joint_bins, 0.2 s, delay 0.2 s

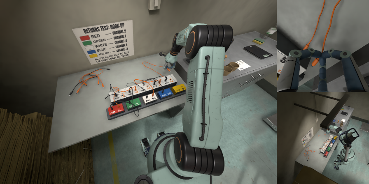R joints 25 42 74 9 57 39, 546 -242 923, 4 6 -100, 35 -93 -4, 0, tips 0 -13 133, 5 1 133, -5 2 133. Torso joints 268. Base. Camera 39 189 1503, 51 -17 -85, -31 -95 0

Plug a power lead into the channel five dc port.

143 125 127 162 135 91 1 128 129 127 127 128 127 128 128 127 128 128 128 128
